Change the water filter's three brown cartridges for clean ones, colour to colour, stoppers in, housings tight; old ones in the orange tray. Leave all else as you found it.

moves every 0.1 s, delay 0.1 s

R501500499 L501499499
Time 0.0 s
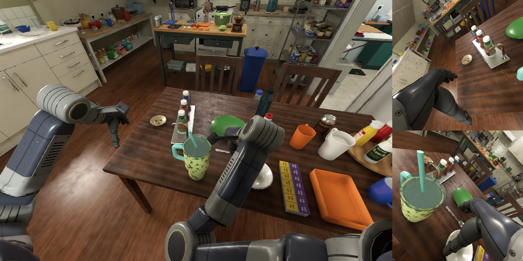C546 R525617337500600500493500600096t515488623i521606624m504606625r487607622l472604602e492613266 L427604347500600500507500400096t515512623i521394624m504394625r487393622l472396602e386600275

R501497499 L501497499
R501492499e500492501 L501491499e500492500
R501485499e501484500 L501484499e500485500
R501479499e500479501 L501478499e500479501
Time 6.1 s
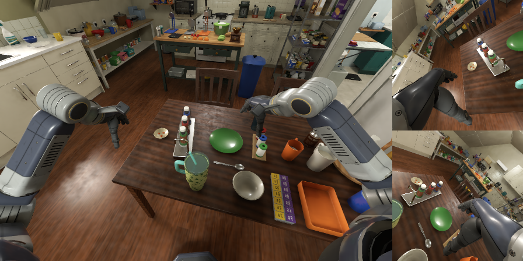C546 R546600355499599511471489595096t515488623i521606624m504606625r487607622l472604602e609589280 L427604347500600500507500400096t515512623i521394624m504394625r487393622l472396602e386600275

R511517490493503500500e508492489
R509513491495502500500e506494491
R507510493496502500500e504496494
R504506495e502497497
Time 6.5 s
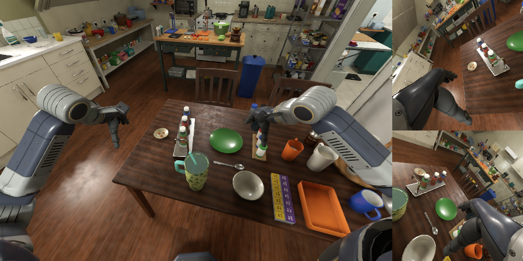C546 R551608351500600502475498597096t515488623i521606624m504606625r487607622l472604602e613587276 L427604347500600500507500400096t515512623i521394624m504394625r487393622l472396602e386600275

R502502497499500500500
hold
hold
hold
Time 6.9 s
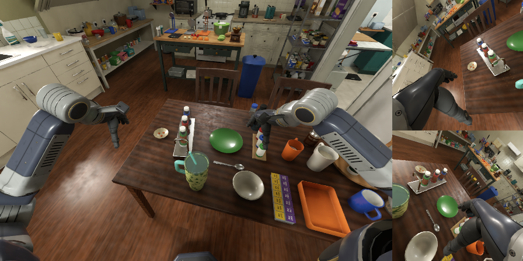C546 R552609350500600500475500597096t515488623i521606624m504606625r487607622l472604602e613586275 L427604347500600500507500400096t515512623i521394624m504394625r487393622l472396602e386599275

hold
hold
R499499498
hold
hold
R500499499
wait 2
Lr500502500
Li501500500m501500500r500520501l501508504
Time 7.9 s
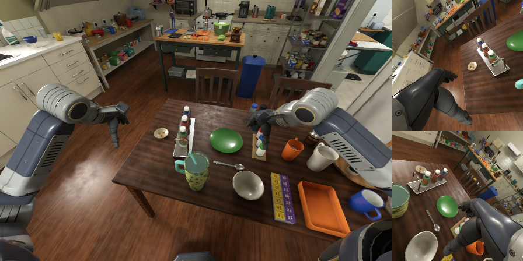C546 R552609350500600500475500597096t515488623i521606624m504606625r487607622l472604602e613586275 L427604347500600500507500400096t515512623i521394624m504394625r487394622l472396602e386600275

Li502500500r501551487l503537506
Li502500500m502500500r502562458l507561486
Lr502542447l506553460
Lr502515462l505527456
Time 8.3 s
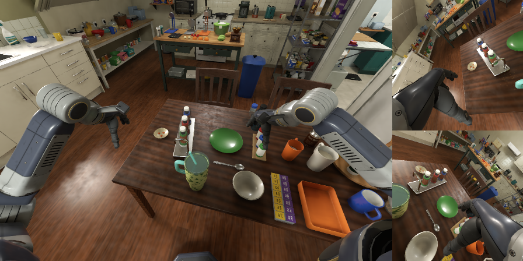C546 R552609350500600500475500597096t515488623i521606624m504606625r487607622l472604602e613586275 L427604347500600500507500400096t515512623i523394624m506394625r489459584l478457590e386600275

Ll501504474
Ll500500491
Lr500500498
Rr500499500 Lr500500498l500500498
Ri501500500m501500500r500480501l501492504 Ll500500498
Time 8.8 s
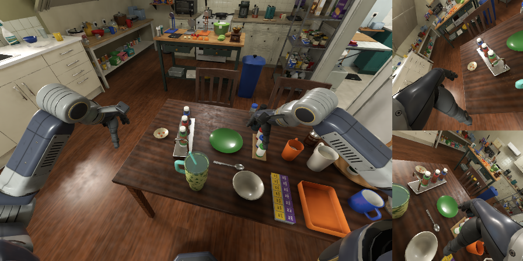C546 R552609350500600500475500597096t515488623i521606624m504606625r487607622l472604602e613586275 L427604347500600500507500400096t515512623i523394624m506394625r490460568l479462563e386600275

Ri502500500m502500500r501448487l503463506 Lr500500498
Ri502500500r502437457l507439486 Ll500500498
Rr502458447l506447460
Rr502486461l505473456
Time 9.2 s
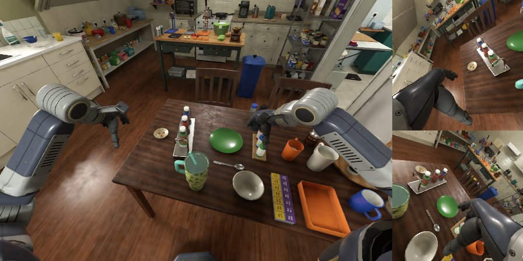C546 R552609350500600500475500597096t515488623i523605624m506606625r489544594l476552600e613586275 L427604347500600500507500400096t515512623i523394624m506394625r490460566l479462560e386600275

Rr501499487l501496474
Rr500500498l500500491
Rr500500498
Rl500500498 B505503494
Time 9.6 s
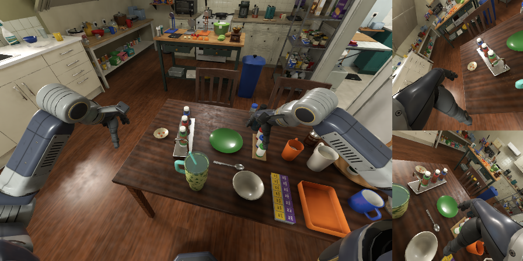C546 R552609350500600500475500597096t515488623i523606624m506606625r490540569l479538563e613586275 L427604347500600500507500400096t515512623i523394624m506394625r490460566l479461560e386600275

Rr500500498l500500498 B514508484
Rr500500498 B524513473
Rl500500498 B533518464
B541522456
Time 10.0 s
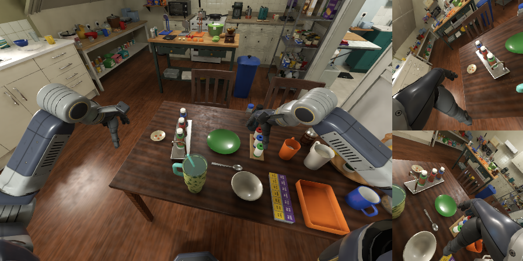C545 R552608351500600500475500597096t515488623i523606624m506606625r490540567l479538561e612586277 L426603348500600500507500400096t515512623i523394624m506394625r490460566l479461560e385600281

B547525449
B551526445
B553527443
B553526442
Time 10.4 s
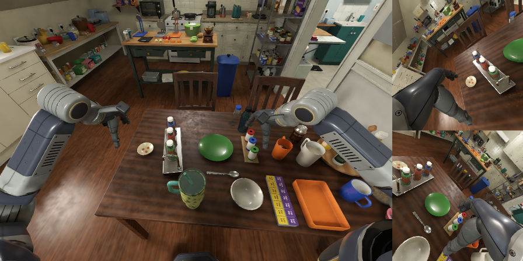C546 R552609350500600500475500597096t515488623i523606624m506606625r490540566l478539560e613586276 L427604348500600500507500400096t515512623i523394624m506394625r490460566l479461560e386600281

B551525444
B547524448
B542522455
B534518463
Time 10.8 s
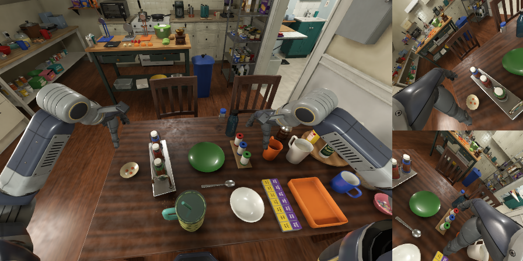C546 R552609349500600500475500597096t515488623i523606624m506606625r490540566l478539560e613586274 L427604347500600500507500400096t515512623i523394624m506394625r490460566l479461560e386599278

B525514472
B515509482
B506503493
hold
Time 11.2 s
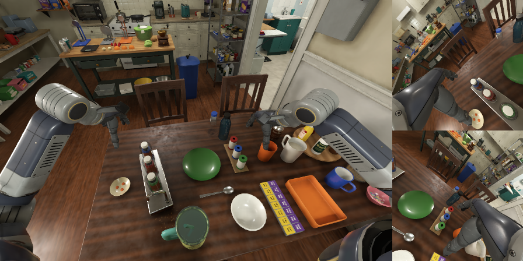C546 R552609349500600500475500597096t515488623i523606624m506606625r490540566l478539560e614586273 L427604346500600499507499400096t515512623i523394624m506394625r490460566l479461560e386599273

hold
hold
hold
hold
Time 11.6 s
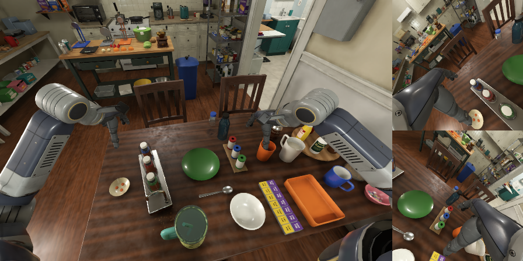C546 R552608350500600500475500597096t515488623i523606624m506606625r490540566l478539560e613586276 L427603347500600500507500400096t515512623i523394624m506394625r490460566l479461560e385600276

hold
L500499498
hold
hold
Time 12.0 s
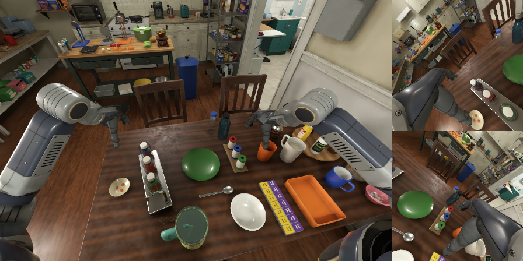C546 R552609350500600500475500597096t515488623i523606624m506606625r490540566l478539560e613586275 L427604347500600500507500400096t515512623i523394624m506394625r490460566l479461560e386600275

R484505504500497500500t500504501i501493501m500496500 L501503498500512500500t500496501i501507501m500504500
R466512510500493500500t500512501i501485501m500488500 L502506497500525500500t500488501i501515501m500512500
R453517515500491500500i500486501m500488500 L502509497500534500500i500514501m500512500
R446519517500489500500t500513500i500489500m500488500e476503537 L503511496500539500500t500487500i500511500m500512500
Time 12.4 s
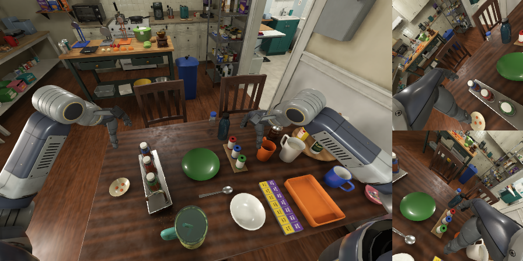C546 R542612353500600500469500595086t515496624i524594626m506598625r490540566l478539560e607588285 L427605347500600500482499402085t515504624i524406626m506402625r490460566l479461560e385602271

R443519517500488500500t500512500i500490500m500488500e472501538 L504510495500542499500t500488500i500511500m500512500
R443517517501488500500t500506500i500496500m500489500e467502537 L505510495500543499500t500487500i500509500m500512500
R443517517501488500500t500506500i500496500m500495500e465503534 L505510495501543500500t500494500i500504500m500505500
R445516516501489500500t500504500e463502531 L505510494501543500500t500495500i500502500m500505500
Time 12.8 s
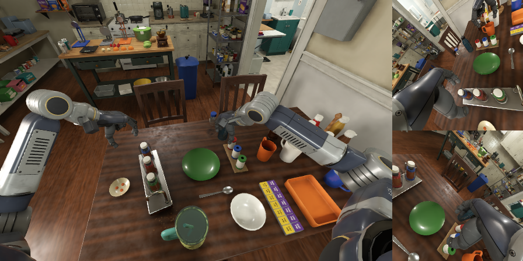C546 R517621361500600499452501588062t515507624i524584626m506584625r490540566l478539560e594588301 L430611345500600499427500432057t515490624i524418626m506416625r490460566l479461560e386602271

R454512513501491501500t501519499i499491500m500493499r500501498l501501498e467501524 L505511494500543500500t500491499i500505499m500505499r500499499l500499499
R467508510501493501500t500506500i500497500m500496500r500501500l500501499 L506513494500543500500t500498500i500501500m500503500r500499500l500499500
R483504505t500498500i500501500m501500500r500500501 L510519492501543500500t500489499i499506499m500506499r500500499l500500499
Rl500500501 L513525489501542500500t500503500i500498500m500499500r500500501l501500500e505487518
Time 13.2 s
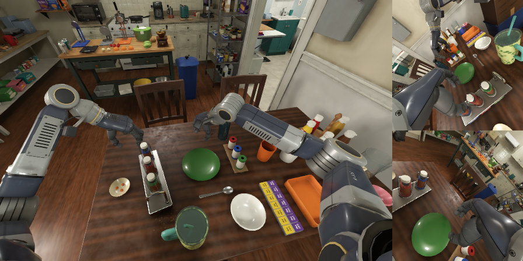C546 R499626366500600500441500581045t516519624i523579626m506580625r490540565l479539559e583589308 L432617342500600499400500491048t515484624i524421625m506421625r490460565l478461560e389599279

Rm500502500 L515529488500542500500e499475518
L514529488500543500500e503473521
R501499499500500500500 L514528487501543500500e509474524
L515528487501542500500e514476526
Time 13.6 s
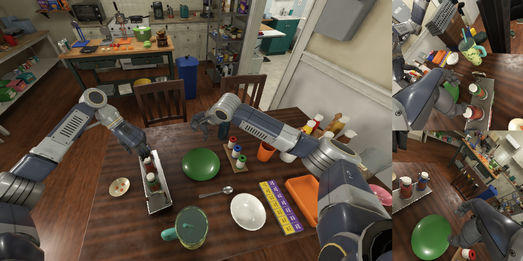C546 R498626366500600500442500581055t515512624i524582626m506582625r490540566l479539560e582588308 L438629338500600500416500554051t515486624i524420625m506420625r490460566l479461559e390588288

L515528487500542500500e519479526
L514527488500541500500e522482525
L512522490500534500500e521489520
L509515492500524500500e516498512
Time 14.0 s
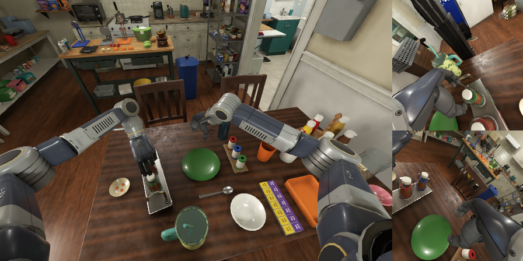C546 R498626366500600500441500581055t515512624i524582626m506582625r490540566l479539560e582589308 L444642333499600500464500593051t515486624i524420625m506420625r490460566l479461559e398581297

L505508495500513500500e510502506
Le504501502
hold
hold
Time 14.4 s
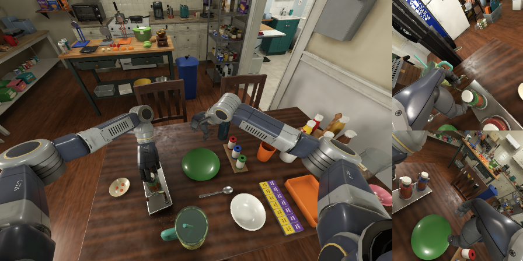C546 R499626366500600500441500581055t515512624i524582626m506582625r490540566l479539560e582588308 L446645331499600500480500598051t515486624i524420625m506420625r490460566l479461559e400581299

hold
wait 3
L500499498
L500499497
hold
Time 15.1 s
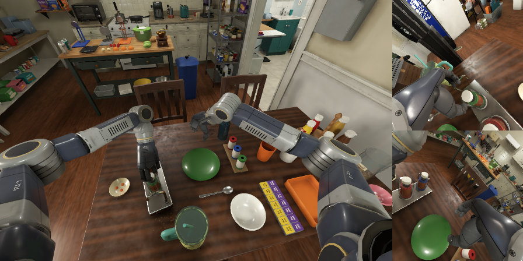C546 R499626366500600500441500581055t515512624i524582626m506582625r490540566l479539560e582588308 L446645331499600500479500598051t515486624i524420625m506420625r490460566l479461559e400581299

hold
hold
L500509499t500498500i500501500
L500519499t501488499i500506500m500505499r500500499l500500499
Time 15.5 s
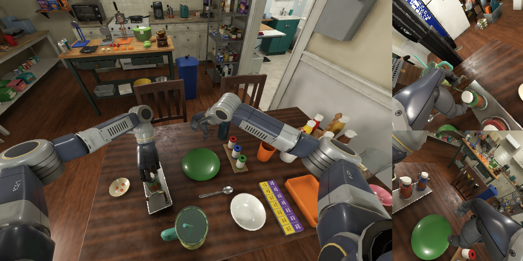C546 R499626366500600500441500581055t515512624i524582626m506582625r490540566l479539560e582588308 L446646331500600500479500598051t515486624i524420625m506420625r490460566l479461559e400582299

R500500499 L500522499t500497500i500503500m500503500r499500500l499500500
L500519499t500490499i500505500m500505500r500500499l500500499
L500510499t499504501i500500501m500501501r500500501l500500501
Li500500501
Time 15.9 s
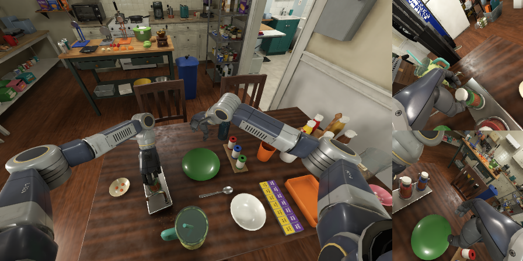C546 R498626366500600500441500581055t515512624i524582626m506582625r490540566l479539560e582588308 L446654331499600499479500598038t515478624i524425625m506425625r490460566l479461559e402586298

Li500499500
hold
Lt500495500i500506499m500504500
Lt500487500i500512500m500512500
Li500512500m500512500
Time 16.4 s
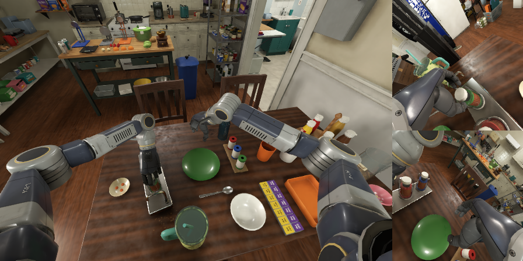C546 R498626366500600500441500581055t515512624i524582626m506582625r490540566l479539560e582589308 L446654331499600500479500598038t515480624i524427625m506426625r490460567l479461560e402586299

Lt500489500i500510500m500511500
Lt501489497i499503498m500502498r500500499l500500499
Lt503473490i498510496m500509495r500500497l500500497
L500500499500499500500t505458480i497518493m499516491l501500497
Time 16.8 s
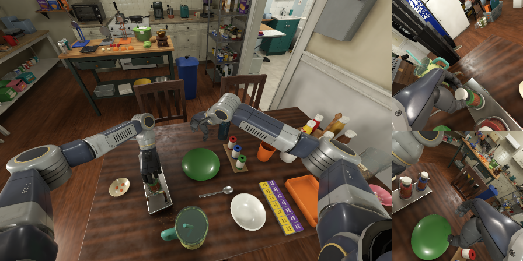C546 R498626366500600500441500581055t515512624i524582626m506582625r490540566l479539560e582589308 L446654331499600500479500598026t515475625i524433625m506434626r490460566l479461559e402586299

L500500498500500500500t505459480i497519493m499517491r500500497
Lt506458480i497523492m499521491r500500497l501499497
Lm500521491r500500497
L501499497500497500500r500500497l500500498
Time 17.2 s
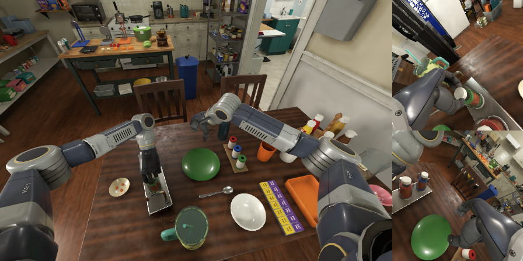C546 R498626366500600500441500581055t515512624i524582626m506582625r490540566l479539560e582588308 L446654331499600500479500598024t514473624i524434625m505434625r490460562l479460556e402586298

L501499498500487500500t506457479r500500497l500500498e494500495
L500499498500477499500
L500500498500469499500r500499497l500499498
L501500498500465500500e480510479
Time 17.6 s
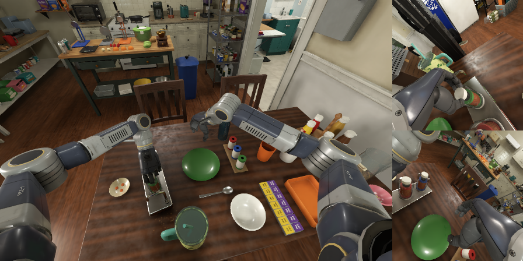C546 R499626366500600500441500581055t515512624i524582626m506582625r490540566l479539560e582589308 L446655331500600500456500590023t509473624i525436625m507434625r491460559l479460553e396589293

L502499499501464500500t515458479i496519492m498522489l500499498
L503499500501465500500t519458479r499499499e480508476
L503499501501477500500t523459480i495516493l500499499
hold
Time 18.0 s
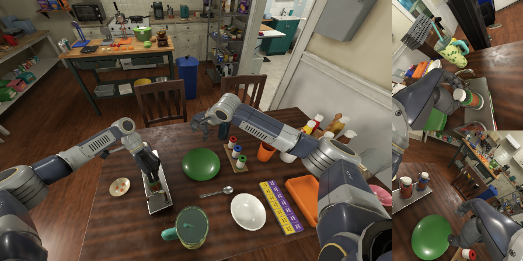C546 R499626367500600500441500581055t515512624i524582626m506582625r490540566l479539560e583589308 L446655331500600499418500558021t503472623i526439624m508433625r490459557l478459551e389591285

Lt522458479r500498499
L501499499500500500500i496521492m499521490
hold
L500500496500497500500t504457479i498525491m499519491
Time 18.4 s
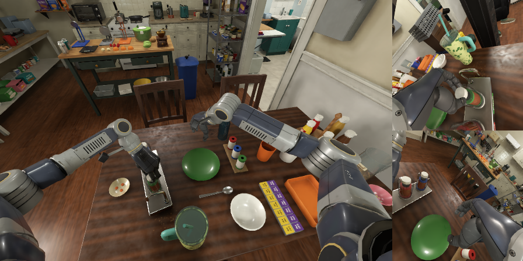C546 R498626366500600500441500581055t515512624i524582626m506582625r490540566l479539560e582589308 L446654331500600500416500555024t521473624i523433625m506435625r490457556l478458551e388591284

L499500495500478500500
L499500495500458500500t501457479e479510464
L500500496499450500500e478509457
L500500496499448500500e482508457
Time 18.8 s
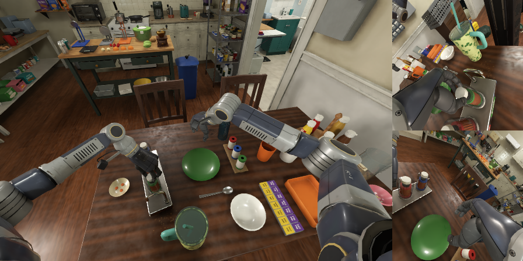C546 R499626366500600500441500581055t515512624i524582626m506582625r490540566l479539560e583588308 L446654331500600500401500515023t518473624i526434625m504436625r490457556l478458551e381595270

L501500496500449500500e486507460
L501501496500452500500e497521461
L501501496499453500500e509535464
L502500497499454501500e515535472
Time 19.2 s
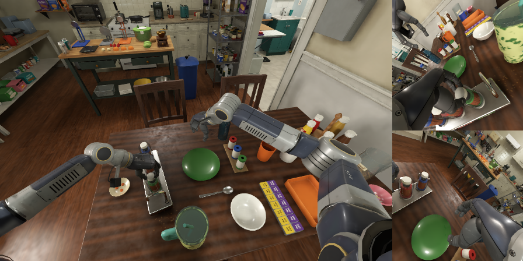C546 R499626366500600500441500581055t515512624i524582626m506582625r490540566l479539560e583589308 L446654331500600500418500443023t516472624i526434625m504435625r490457556l478458551e379603253

L502501497500454501500
L502500497500452500500
L502500498500449500500t506458479
L502500499500448500500
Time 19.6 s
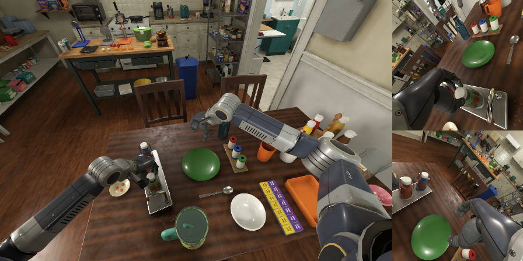C546 R499626367500600500441500581055t515512624i524582626m506582625r490540566l479539560e583589308 L446654331501600500475500403023t516472624i526434625m504435625r490457556l478458551e392620246

L502499499500447501500e548534517
L502499499499447501500
L501500499500447500500e541515535
L501500499500447500500
